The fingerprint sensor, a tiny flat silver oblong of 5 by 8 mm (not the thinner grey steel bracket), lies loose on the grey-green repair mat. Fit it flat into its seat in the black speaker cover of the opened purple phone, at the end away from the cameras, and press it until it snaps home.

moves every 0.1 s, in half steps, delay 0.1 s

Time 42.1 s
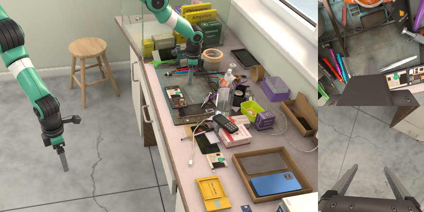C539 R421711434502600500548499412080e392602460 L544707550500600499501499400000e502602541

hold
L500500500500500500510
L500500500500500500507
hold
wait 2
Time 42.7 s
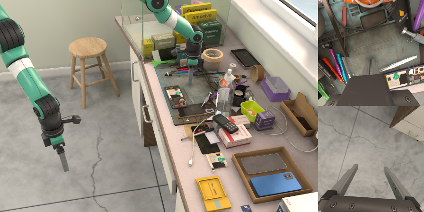C539 R421711434502600500548499412080e392602460 L544707550500600499501499400004e502602541

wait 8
L500500500500500500505
L500500500500500500505
L500500500500500500505
hold
hold
hold
hold
L500500500500500500503
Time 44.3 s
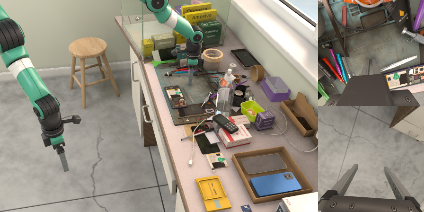C539 R421711434502600500548499412080e392602460 L544707550500600499501499400008e502602541

L500500500500500500503
L500500500500500500495
hold
hold
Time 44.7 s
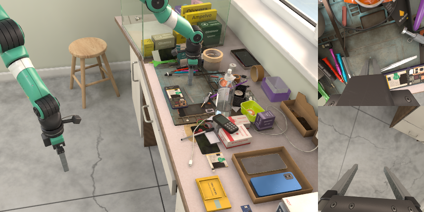C539 R421711434502600500548499412080e392602460 L544707550500600499501499400002e502602541

hold
L500500500500500500505
hold
hold
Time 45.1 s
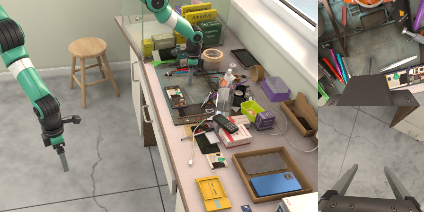C539 R421711434502600500548499412080e392602460 L544707550500600499501499400004e502602541

hold
hold
hold
L500500500500500500505
L500500500500500500505
L500500500500500500505
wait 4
L500500500500500500503
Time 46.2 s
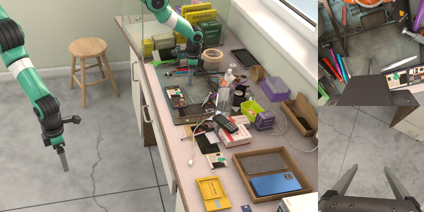C539 R421711434502600500548499412080e392602460 L544707550500600499501499400008e502602541

L500500500500500500503
L500500500500500500495
hold
hold
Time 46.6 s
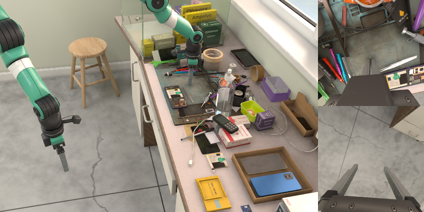C539 R421711434502600500548499412080e392602460 L544707550500600499501499400002e502602541

hold
hold
hold
hold
L500500500500500500506
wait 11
L500500500500500500503
L500500500500500500503
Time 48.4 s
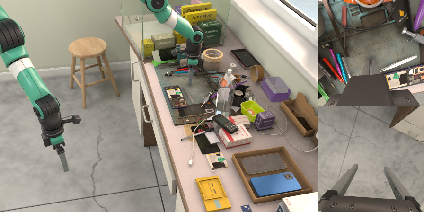C539 R421711434502600500548499412080e392602460 L544707550500600499501499400006e502602541

L500500500500500500503
hold
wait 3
L500500500500500500503
L500500500500500500503
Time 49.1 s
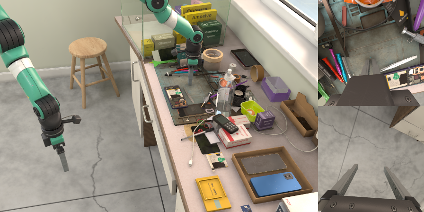C539 R421711434502600500548499412080e392602460 L544707550500600499501499400011e502602541

L500500500500500500495
hold
hold
hold
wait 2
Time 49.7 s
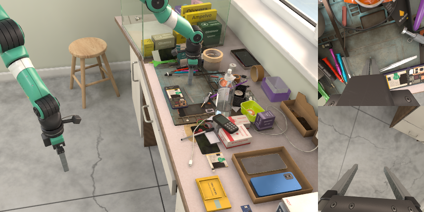C539 R421711434502600500548499412080e392602460 L544707550500600499501499400002e502602541

hold
L500500500500500500495
hold
hold
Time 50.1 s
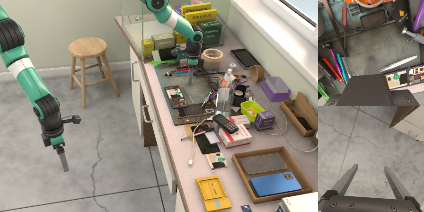C539 R421711434502600500548499412080e392602460 L544707550500600499501499400000e502602541

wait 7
L500500500500500500512
hold
hold
hold
hold
hold
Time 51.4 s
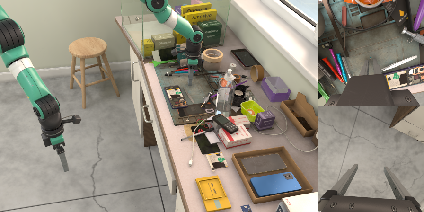C539 R421711434502600500548499412080e392602460 L544707550500600499501499400012e502602541

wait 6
L501498502500504500540e511488501
L500496503500508500540
L500494503500508500540
L500496503500506500540
L498498501500502500535
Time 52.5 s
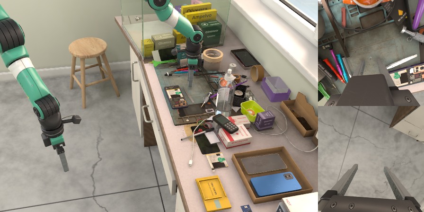C539 R421711434502600500548499412080e393601460 L544706551500600499498499400051e505599542

hold
hold
hold
hold
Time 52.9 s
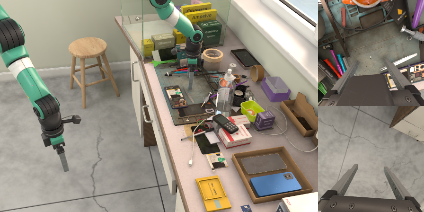C539 R421711434502600500548499412080e393601460 L544706551500600499497499400080e505598542

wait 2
L500500500500500500460
L500500500500500500460
L500500500500500500460
L500500500500500500460
L500500500500500500460
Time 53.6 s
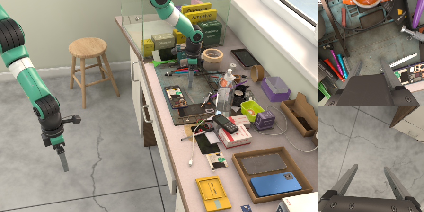C539 R421711434502600500548499412080e392601460 L544706551500600499497499400041e505598542

L500500500500500500466
hold
hold
hold
